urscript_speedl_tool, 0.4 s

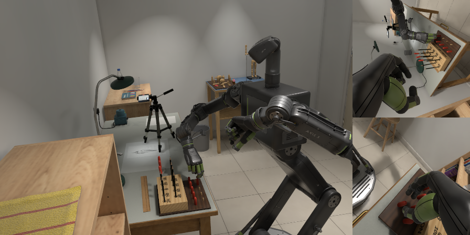R 42 763 1242, 0 100 2, 36 2 -93, 24, tips 15 28 124, 24 67 125, 6 66 125, -10 40 66, -21 39 59. L 148 436 863, -67 74 -4, 4 -2 -100, 10, tips 18 -29 106, 18 -64 108, 7 -44 74, -10 -40 66, -21 -39 60. Base. Camera 837, -3 34 94, 100 8 0

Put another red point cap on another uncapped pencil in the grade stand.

speedl(in_tool([-0.001, 0.000, 0.021, 0.00, -0.02, 0.02]), a=5) # right
rq_move(191) # right
set_thumb([0.000, 0.000, 0.000]) # right
set_index([0.000, 0.000, 0.000]) # right
set_middle([0.000, 0.000, 0.000]) # right
set_ring([0.000, 0.000, 0.000]) # right
set_little([0.000, 0.000, 0.000]) # right
speedl(in_tool([0.000, 0.000, 0.000, 0.00, 0.00, 0.00]), a=5) # left
rq_move(229) # left
set_thumb([0.000, 0.000, 0.000]) # left
set_index([0.000, 0.000, 0.000]) # left
set_middle([0.000, 0.000, 0.000]) # left
set_ring([0.000, 0.000, 0.000]) # left
set_little([0.000, 0.000, 0.000]) # left
set_base([0.000, 0.000, 0.000])
